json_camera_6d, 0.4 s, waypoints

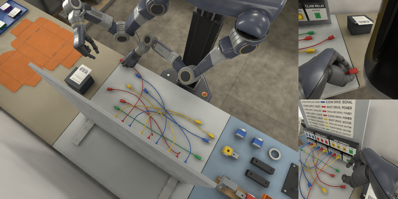R -266 -223 948, 55 59 59, -32 80 -50, 11, tips 15 28 124, 15 66 126, 7 44 74, -10 40 66, -21 39 60. L -163 -243 1232, -50 3 87, 50 -80 32, 3, tips 15 -33 125, 16 -58 126, 6 -44 74, -10 -40 66, -21 -39 59. Base. Camera 1056, -3 -38 -92
{"right": {"position": [-0.266, -0.223, 0.948], "rotation": [0.770, -0.086, -0.632, -0.322, 0.803, -0.502], "gripper": 0.011, "thumb": [0.015, 0.028, 0.124], "index": [0.015, 0.066, 0.126], "middle": [0.007, 0.044, 0.074], "ring": [-0.010, 0.040, 0.066], "little": [-0.021, 0.039, 0.060]}, "left": {"position": [-0.163, -0.243, 1.232], "rotation": [-0.707, -0.594, -0.385, 0.502, -0.804, 0.318], "gripper": 0.003, "thumb": [0.015, -0.033, 0.125], "index": [0.016, -0.058, 0.126], "middle": [0.006, -0.044, 0.074], "ring": [-0.010, -0.040, 0.066], "little": [-0.021, -0.039, 0.059]}, "base": [0.000, 0.000, 0.000]}

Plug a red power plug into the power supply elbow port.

{"right": {"position": [-0.267, -0.222, 0.948], "rotation": [0.769, -0.083, -0.634, -0.328, 0.799, -0.504], "gripper": 0.012, "thumb": [0.015, 0.028, 0.124], "index": [0.015, 0.065, 0.125], "middle": [0.006, 0.043, 0.074], "ring": [-0.010, 0.040, 0.065], "little": [-0.021, 0.039, 0.060]}, "left": {"position": [-0.164, -0.247, 1.226], "rotation": [-0.707, -0.594, -0.384, 0.503, -0.804, 0.318], "gripper": 0.000, "thumb": [0.017, -0.051, 0.119], "index": [0.019, -0.041, 0.119], "middle": [0.006, -0.044, 0.069], "ring": [-0.010, -0.040, 0.061], "little": [-0.021, -0.040, 0.056]}, "base": [0.000, 0.000, 0.000]}
